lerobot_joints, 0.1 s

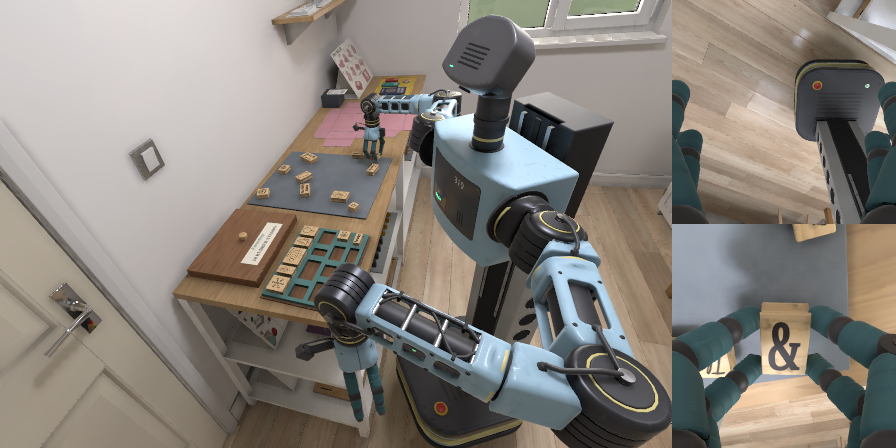R joints 100 134 -102 88 -97 86 -91, 101 -687 50, 0 0 -100, -69 -73 0, 26, tips 18 -20 131, 19 22 130, -19 21 131, -19 -21 131. L joints 101 68 -91 112 98 -97 135, 431 285 181, 0 0 -100, 0 -100 0, 112, tips 19 66 131, 19 -66 131, -19 -66 131, -19 66 131. Torso joints 665. Base. Camera 464 582 777, -9 -77 -64, -97 22 -12
{"right_j1.pos": 100.1, "right_j2.pos": 133.8, "right_j3.pos": -101.5, "right_j4.pos": 88.2, "right_j5.pos": -96.9, "right_j6.pos": 85.6, "right_j7.pos": -91.3, "right_grip.pos": 23, "right_thumb_x.pos": 18.4, "right_thumb_y.pos": -20.0, "right_thumb_z.pos": 130.6, "right_index_x.pos": 18.6, "right_index_y.pos": 21.9, "right_index_z.pos": 130.4, "right_middle_x.pos": -18.6, "right_middle_y.pos": 20.6, "right_middle_z.pos": 130.9, "right_ring_x.pos": -18.6, "right_ring_y.pos": -21.1, "right_ring_z.pos": 130.7, "left_j1.pos": 101.2, "left_j2.pos": 67.8, "left_j3.pos": -90.6, "left_j4.pos": 112.3, "left_j5.pos": 97.7, "left_j6.pos": -97.5, "left_j7.pos": 135.0, "left_grip.pos": 100, "left_thumb_x.pos": 18.6, "left_thumb_y.pos": 66.1, "left_thumb_z.pos": 131.0, "left_index_x.pos": 18.6, "left_index_y.pos": -66.1, "left_index_z.pos": 131.0, "left_middle_x.pos": -18.6, "left_middle_y.pos": -66.1, "left_middle_z.pos": 131.0, "left_ring_x.pos": -18.6, "left_ring_y.pos": 66.1, "left_ring_z.pos": 131.0, "t1.pos": 665.1, "forward.pos": 0.0, "left.pos": 0.0, "turn_left.pos": 0.0}

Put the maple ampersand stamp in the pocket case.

{"right_j1.pos": 97.9, "right_j2.pos": 135.2, "right_j3.pos": -96.5, "right_j4.pos": 96.6, "right_j5.pos": -95.7, "right_j6.pos": 89.8, "right_j7.pos": -85.8, "right_grip.pos": 9, "right_thumb_x.pos": 18.3, "right_thumb_y.pos": -12.2, "right_thumb_z.pos": 128.3, "right_index_x.pos": 18.6, "right_index_y.pos": 7.5, "right_index_z.pos": 126.6, "right_middle_x.pos": -18.6, "right_middle_y.pos": 6.1, "right_middle_z.pos": 126.2, "right_ring_x.pos": -18.6, "right_ring_y.pos": -6.6, "right_ring_z.pos": 125.9, "left_j1.pos": 101.2, "left_j2.pos": 67.8, "left_j3.pos": -90.5, "left_j4.pos": 112.2, "left_j5.pos": 97.8, "left_j6.pos": -97.5, "left_j7.pos": 134.9, "left_grip.pos": 100, "left_thumb_x.pos": 18.6, "left_thumb_y.pos": 66.1, "left_thumb_z.pos": 131.0, "left_index_x.pos": 18.6, "left_index_y.pos": -66.1, "left_index_z.pos": 131.0, "left_middle_x.pos": -18.6, "left_middle_y.pos": -66.1, "left_middle_z.pos": 131.0, "left_ring_x.pos": -18.6, "left_ring_y.pos": 66.1, "left_ring_z.pos": 131.0, "t1.pos": 664.5, "forward.pos": 0.0, "left.pos": -0.1, "turn_left.pos": 0.0}
